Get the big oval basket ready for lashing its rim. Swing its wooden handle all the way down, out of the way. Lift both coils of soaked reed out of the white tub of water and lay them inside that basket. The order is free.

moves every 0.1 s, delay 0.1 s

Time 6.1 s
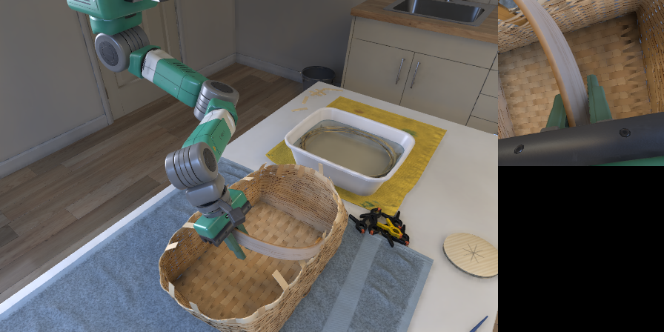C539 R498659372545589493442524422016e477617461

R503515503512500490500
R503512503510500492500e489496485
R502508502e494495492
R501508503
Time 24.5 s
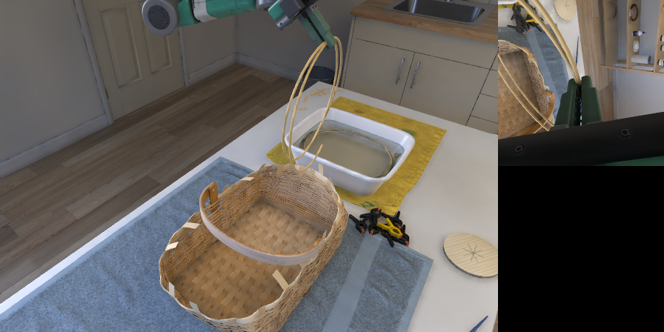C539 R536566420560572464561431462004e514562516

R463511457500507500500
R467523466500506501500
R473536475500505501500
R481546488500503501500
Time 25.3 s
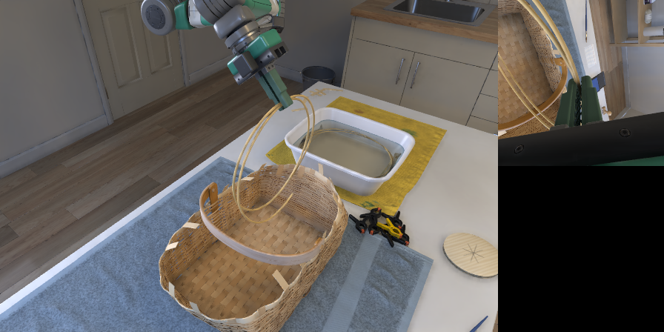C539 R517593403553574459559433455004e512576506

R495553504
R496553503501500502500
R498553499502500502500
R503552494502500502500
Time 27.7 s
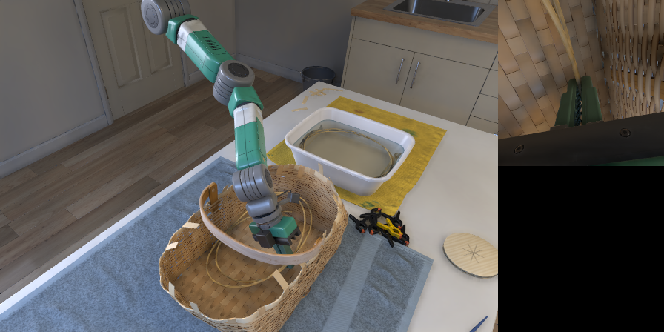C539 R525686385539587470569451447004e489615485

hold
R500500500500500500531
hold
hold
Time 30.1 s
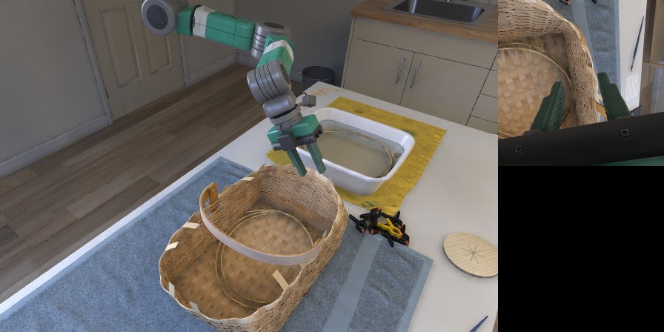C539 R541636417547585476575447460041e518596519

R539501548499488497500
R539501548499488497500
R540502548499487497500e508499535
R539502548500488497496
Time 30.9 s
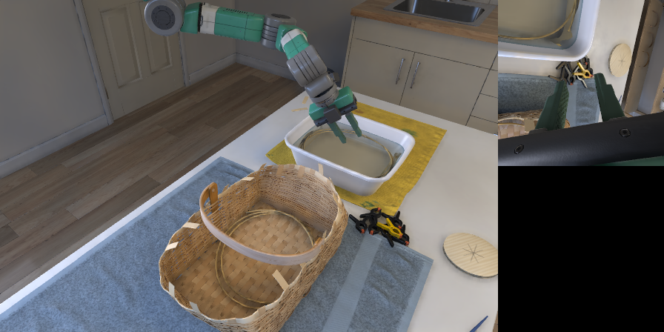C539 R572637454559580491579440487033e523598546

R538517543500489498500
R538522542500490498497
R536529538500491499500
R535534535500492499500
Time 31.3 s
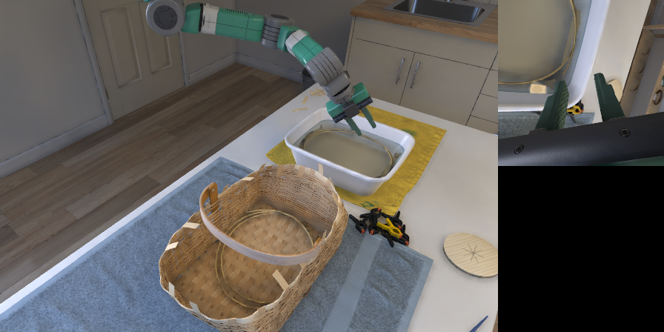C539 R587644471562578500578438499030e522603554

R532539530500494499500e496514507
R531542527500495500500
R530545525500495500500
R528544523500495500500
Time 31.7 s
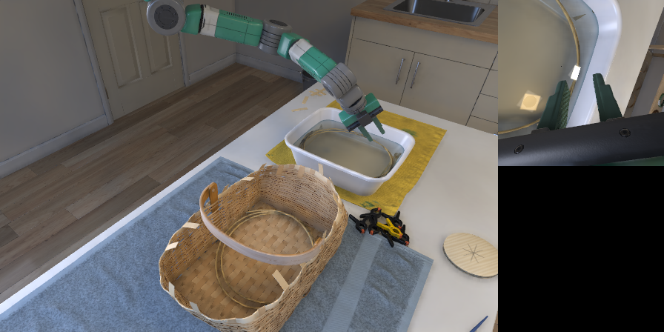C539 R600660484562579505578438506030e520609555

R522536519499496500500
R517527514
R509515507500499500500
hold
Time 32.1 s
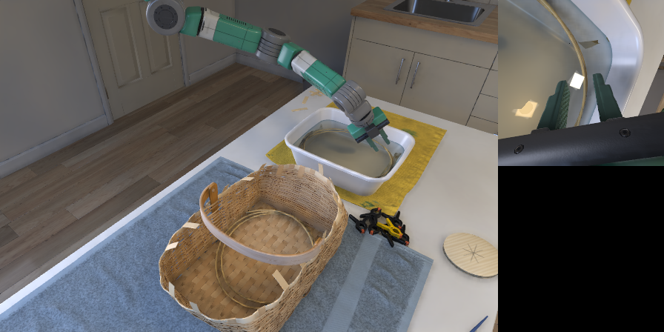C539 R609673491561579508578438510030e519614553

hold
hold
hold
hold
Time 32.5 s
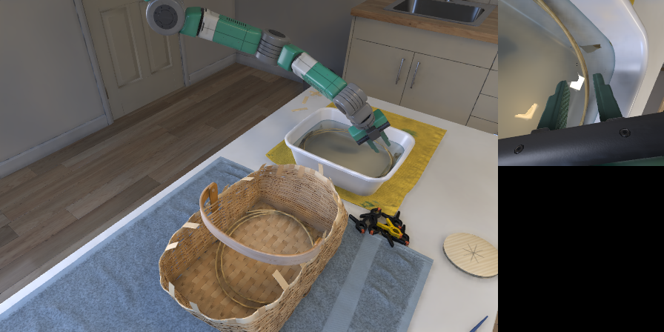C539 R609674491561579508578438510030e519614552

hold
R500500499
hold
hold
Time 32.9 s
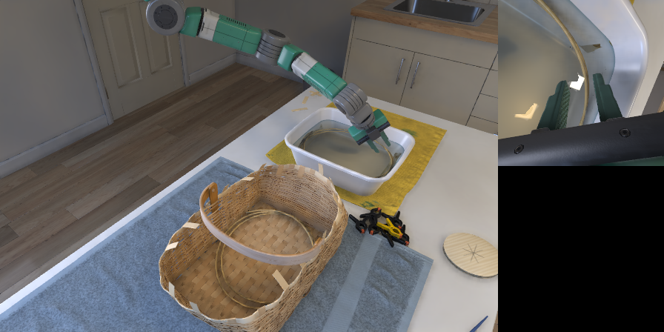C539 R609674491561579508578438510030e519614552

hold
R505507501
R511514501
R513518502
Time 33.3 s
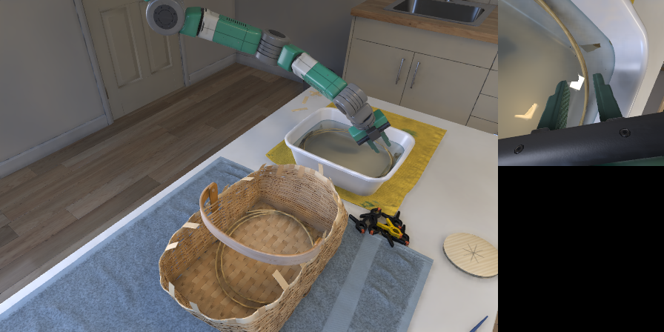C539 R610676491561579508578438510030e519614550

R513517502
R512515502
R511514501
R510512501
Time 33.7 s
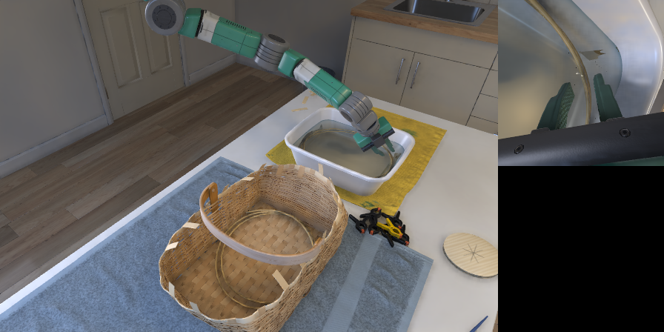C539 R615682491561579508578438510030e518616544

R508511501
hold
hold
hold
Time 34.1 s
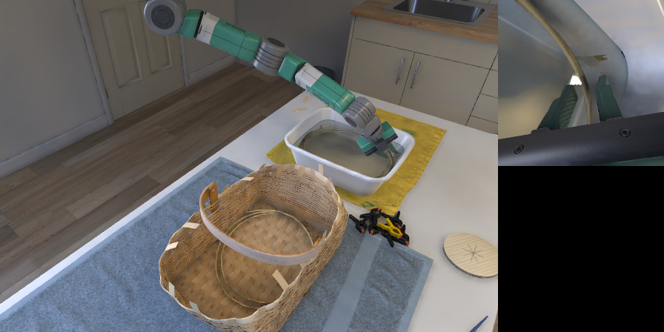C539 R618685492561579508578438510030e518617540

R500501500500500500470
hold
R500500500
hold
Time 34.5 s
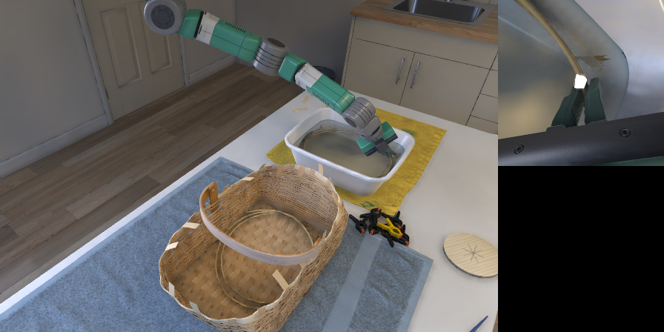C539 R618686492561579508578438510004e518617540

hold
hold
R497489500
R494476499
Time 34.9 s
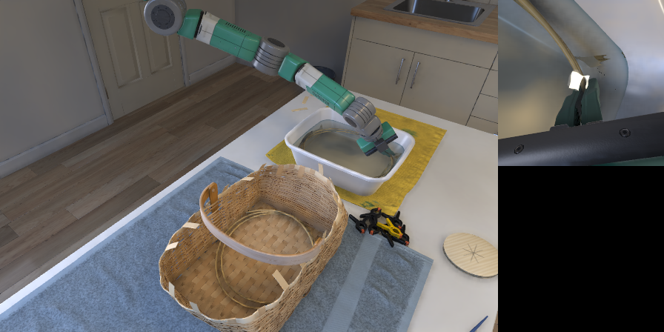C539 R618685492561579508578438510004e518616541

R491465500
R489460499
R487456498e507481521
R486453498
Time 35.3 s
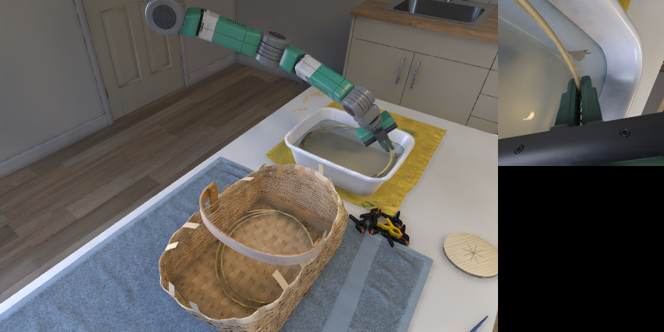C539 R614671491561578508578438510004e520611551

R485450497
R484447498
R484445498
R483444498
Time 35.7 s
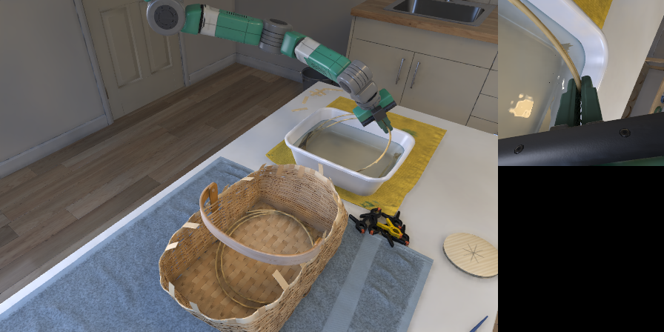C539 R608651490562578508578438510004e522602557

R483445497500501500500
R484444497500502500500e503472508
R486443497500503500500e502469508
R486443496500504499500
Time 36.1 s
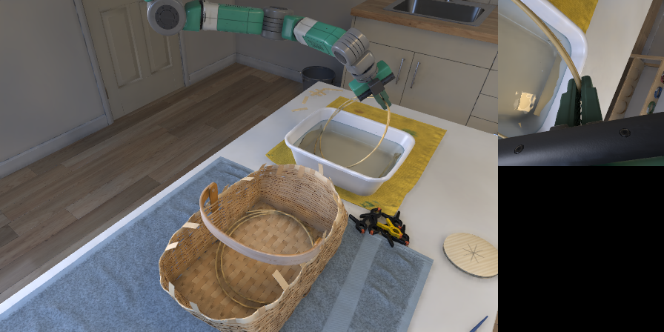C539 R601629490562578507578438509004e523592561

R487443496500505499500
R487443495500506498500
R489442496500507498500
R489443496500508497500
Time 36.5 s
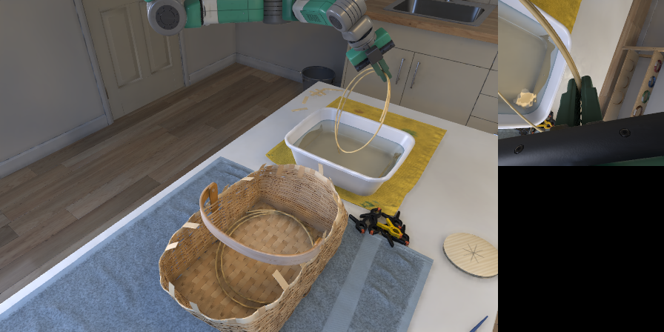C539 R596606488564577502577436503004e523581563

R490443496500509497500
R490443495500509497500
R490443495500509497500
R491446495500509497500
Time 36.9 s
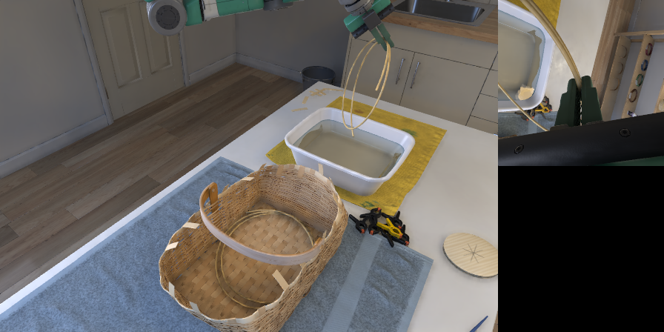C539 R592584486567574494574433494004e522570564

R492455496500508497500
R494467497500506498500
R497482498
hold
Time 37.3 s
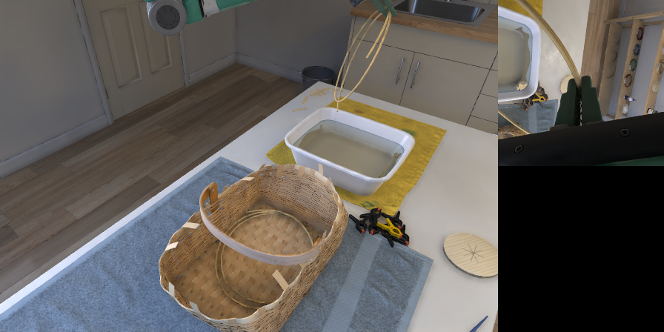C539 R589567485568572487571431487004e520564564

R500499500
hold
hold
hold
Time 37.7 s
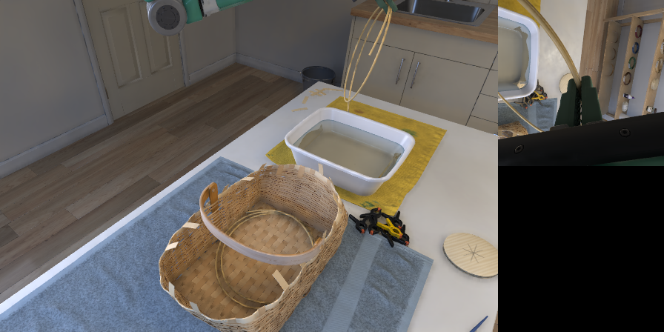C539 R589567485568572487571431487004e520563564

hold
hold
R500501501
hold
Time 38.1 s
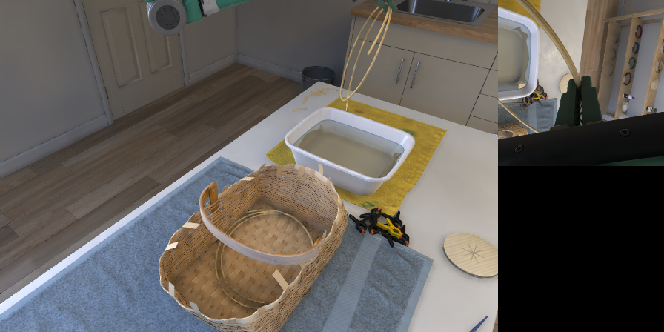C539 R589567485568572487571431487004e520564564

hold
hold
hold
hold
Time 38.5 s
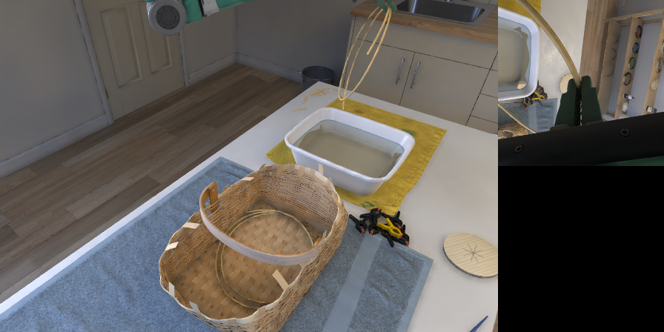C539 R589567485568572487571431487004e520564564

hold
hold
hold
hold
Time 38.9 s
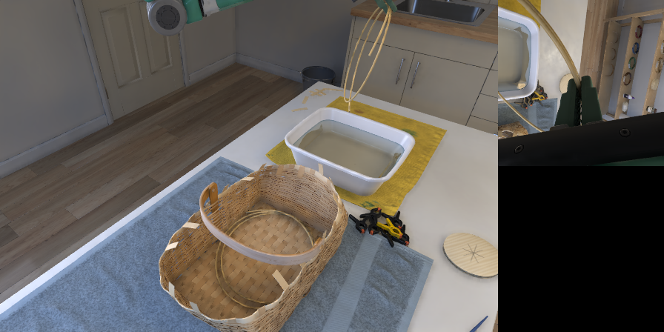C539 R589567485568572487571431487004e520564564

hold
hold
hold
hold
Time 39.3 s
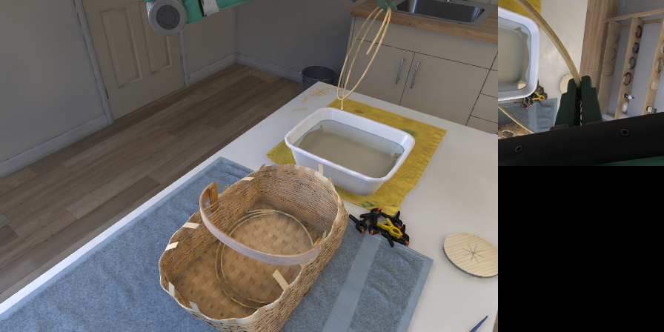C539 R589567485568572487571431487004e520564564

hold
hold
hold
hold
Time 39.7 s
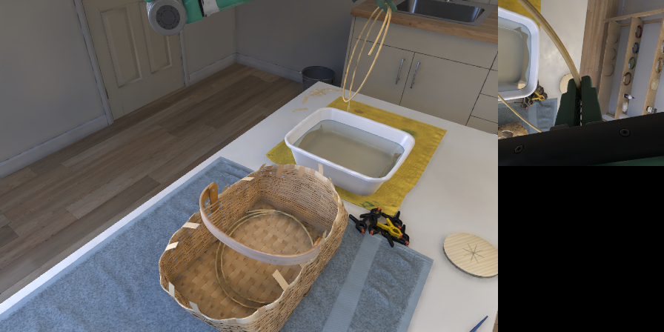C539 R589567485568572487571431487004e520564564

hold
hold
hold
hold
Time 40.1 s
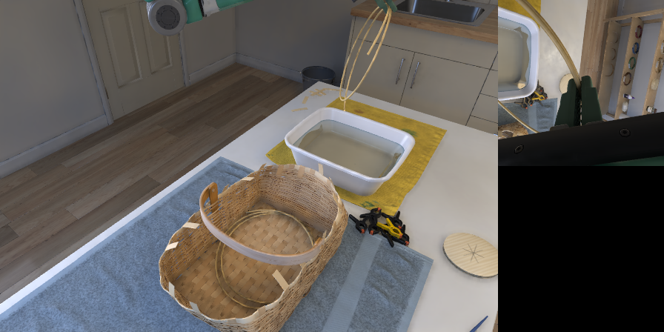C539 R589567485568572487571431487004e520564564

hold
hold
hold
hold
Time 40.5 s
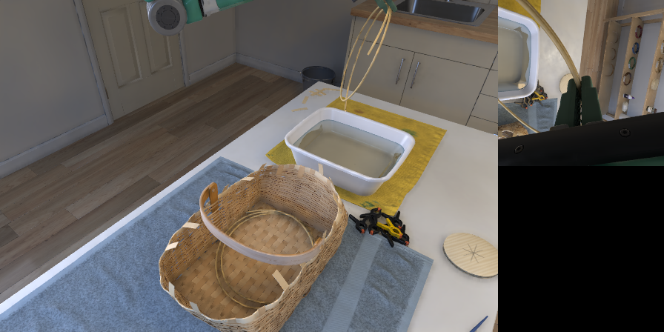C539 R589567485568572487571431487004e520564564

hold
hold
hold
hold
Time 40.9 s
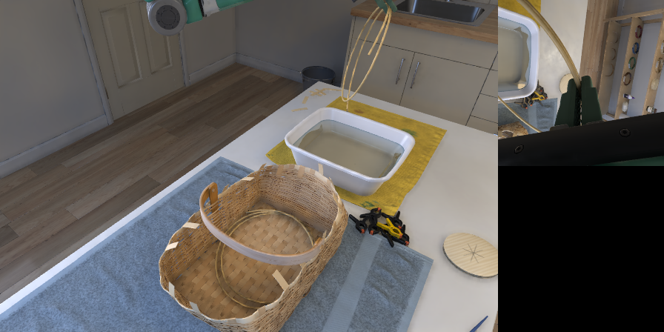C539 R589567485568572487571431487004e520564564

hold
hold
hold
hold
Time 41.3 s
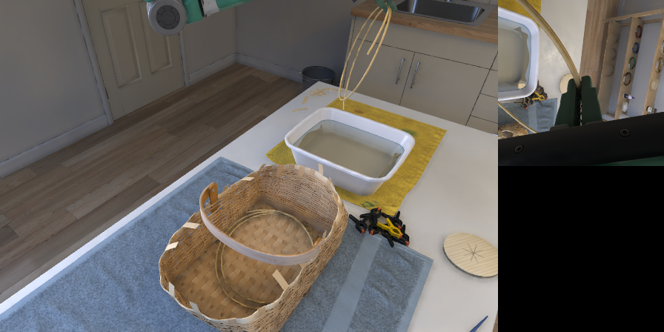C539 R589567485568572487571431487004e520564564

hold
hold
hold
R494500489500502500500
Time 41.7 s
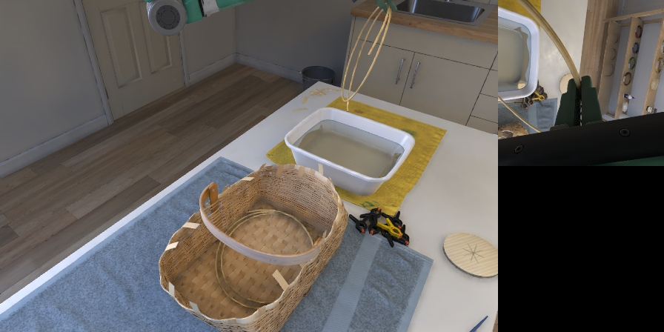C539 R589567485568572487571431487004e520564564

R486499476500504500500
R477499463500505500500
R471499456500506500500
R468500451500507500500
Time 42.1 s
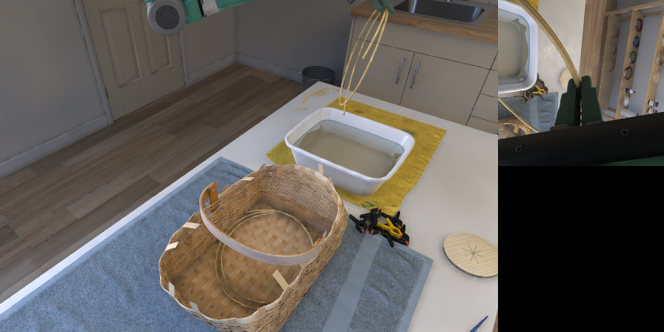C539 R582567475568572484570431483004e521563557

R468500450500508500500
R468500451500508500500
R468500450499508500500
R468500450499507500500
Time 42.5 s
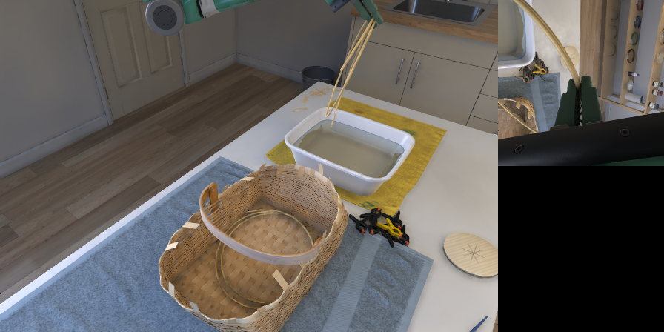C539 R570567455566572477568430476004e521561545

R468499450500507500500
R467499450500508500500
R468499450500508500500
R468500451500508500500
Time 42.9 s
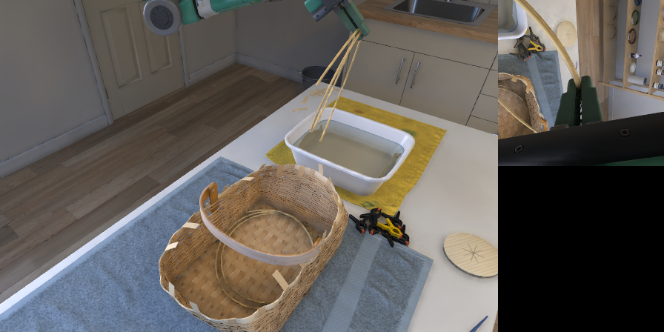C539 R557566435563572470565430469004e518559530

R468500451500507500500
R468500451500507500500
R467500450499508500500
R467502451499508500500
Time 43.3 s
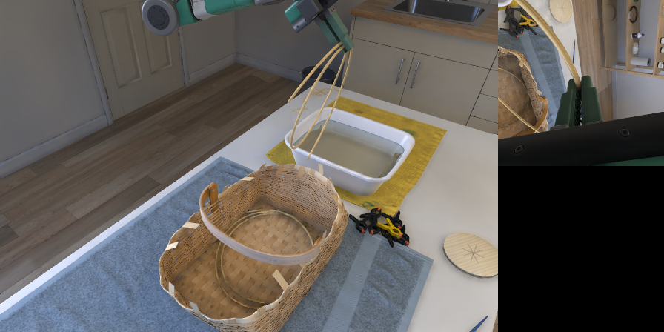C539 R544566416560572465562431463004e512558514

R468507454500507500500
R471519460500506500500
R474532469500505501500
R481544483501503501500
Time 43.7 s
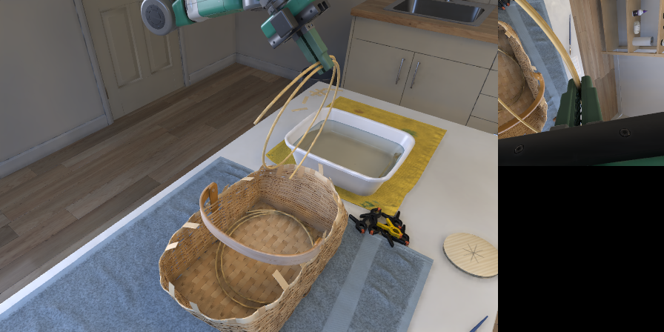C539 R532571398556572459558431457004e506561502

R487549493501502502500
R492552501
R494553504501501502500
R494553505
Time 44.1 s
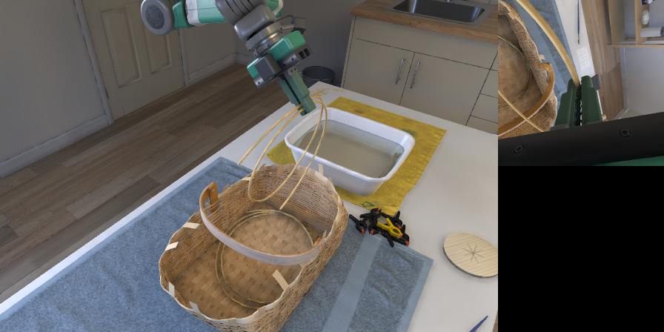C539 R527591396554574459558432455004e510571503

R494553504502500502500
R494552504
R496553502502500502500
R497553500502500503500
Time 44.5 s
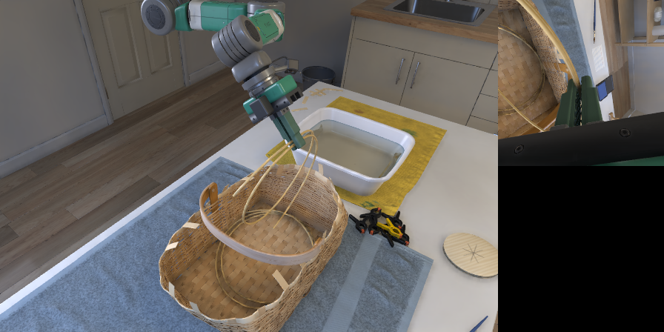C539 R524612397552575460560434454004e512582505

R499552496502500503500
R501552492502500503500
R503551489503500504500
R504550487503500504500
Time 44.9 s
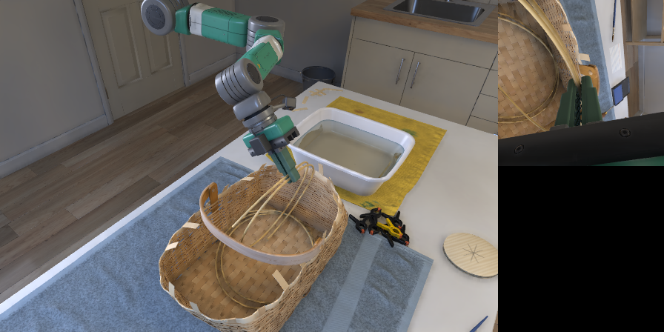C539 R524633395549579463563439452004e510592502

R503548487502500504500
R502548489502500503500
R502545490502500503500
R501542491502500503500
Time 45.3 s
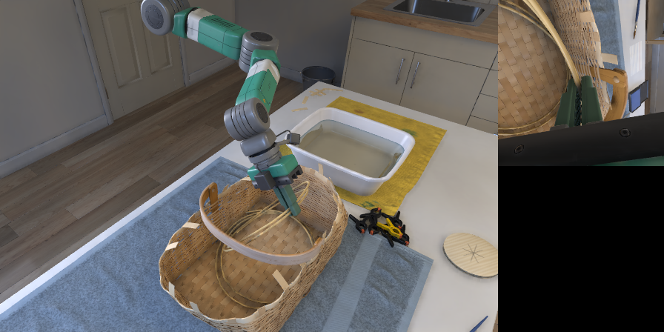C539 R526652390545583466566444450004e504601496

R500540492502500503500
R499540493502500502500
R498539494502500502500
R498537494501500502500
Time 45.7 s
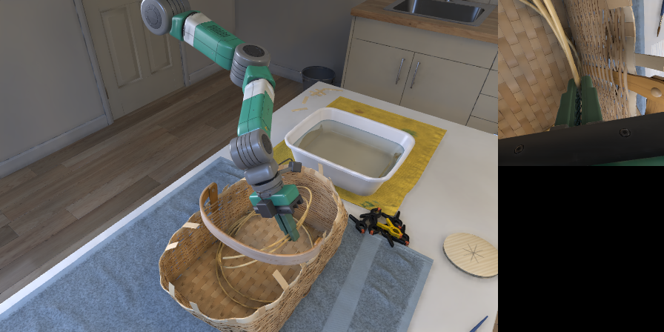C539 R526669387542585468567448448004e498608491

R498537495501500502500
R498533495501500502500
R498528496501500502500
R499516497
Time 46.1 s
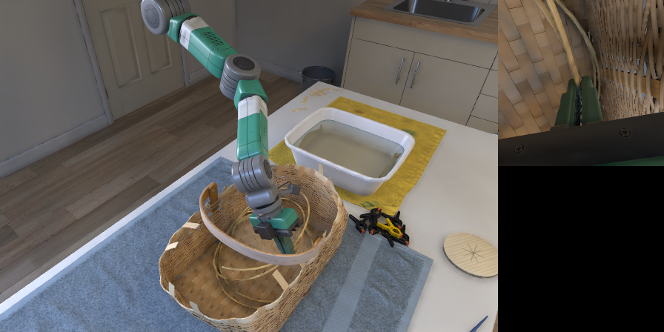C539 R525683385539587470569451447004e491613486

hold
hold
hold
hold
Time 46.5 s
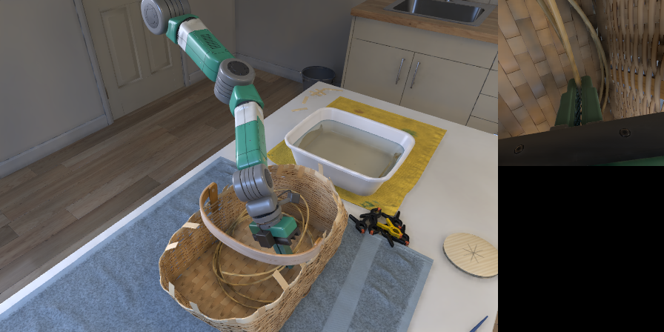C539 R525686385539587470569451447004e490614485

hold
hold
hold
R500499500
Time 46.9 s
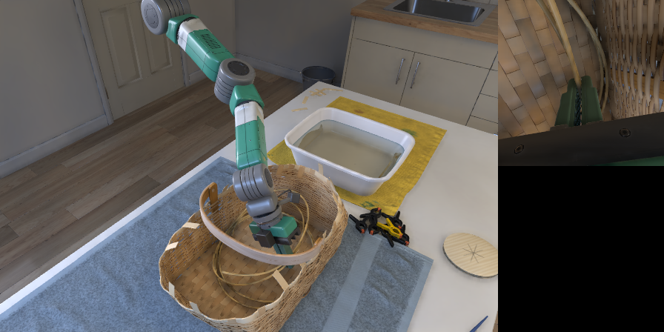C539 R525686385538587470569451447004e490614485

hold
hold
hold
R500500500500500500531
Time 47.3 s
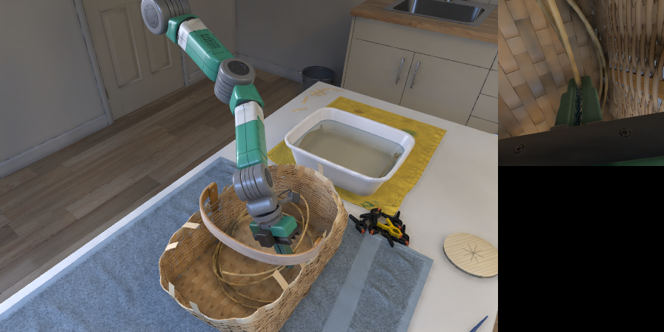C539 R525685385538587470569451447004e490613485

hold
hold
hold
R499498500500500500504
